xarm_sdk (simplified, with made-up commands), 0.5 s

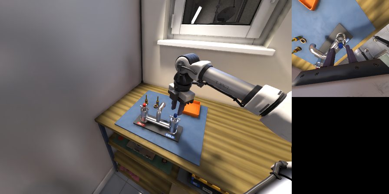R 673 -24 173, 1 1 -100, -76 -65 -1, 34. Base. Camera 255 22 526, 79 20 -58, 25 -97 0
arm.set_servo_cartesian([672.6, -24.2, 173.1, -179.5, 0.0, -49.1])
arm.set_gripper_position(263)
base.move(0.0, 0.0, 0.0)

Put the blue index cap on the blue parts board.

arm.set_servo_cartesian([672.9, -25.7, 146.0, -179.5, 0.0, -49.1])
base.move(-0.1, 0.0, 0.0)
